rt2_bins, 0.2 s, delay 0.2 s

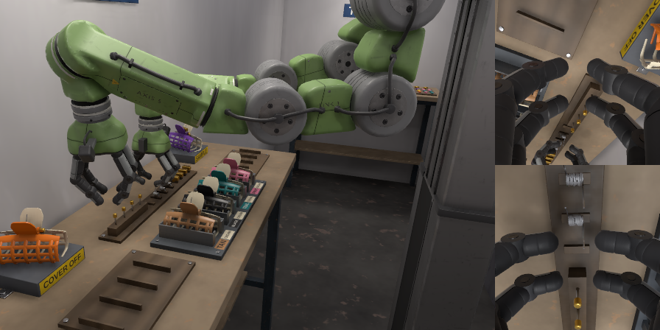R 600 22 908, 0 0 -100, -100 0 0, 26, tips 18 -21 130, 18 21 131, -18 20 130, -18 -20 130. L 529 317 1021, 1 -18 -98, 93 35 -6, 15, tips 19 15 146, 18 -16 147, -18 -16 147, -18 16 147. Base. Camera 127 899 1333, 23 -91 -35, -96 -26 4

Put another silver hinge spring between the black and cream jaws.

0 128 128 119 128 128 128 202 128 128 128 128 128 128 128 128 128 128 128 128 128 128 128 128 128 128 225 128 128 128 128 128 128 128 128 128 128 128 128 128 128 128
